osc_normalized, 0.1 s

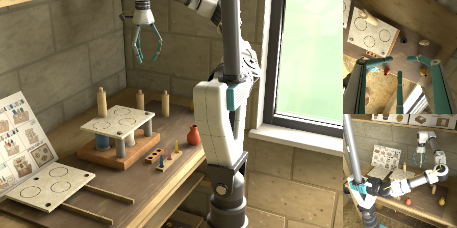R 494 -309 342, 1 0 -100, -8 -100 0, 49, tips 0 -31 199, 27 15 199, -27 15 199. Base. Camera -429 1189 887, 43 -80 -41, -88 -47 -2

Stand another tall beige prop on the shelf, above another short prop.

[0.010, -0.135, -0.064, 0.001, 0.002, -0.028, 0.43, 0.000, 0.000, 0.000, 0.000, 0.000, 0.000, 0.000, 0.000, 0.000, 0.000, 0.000, 0.000]
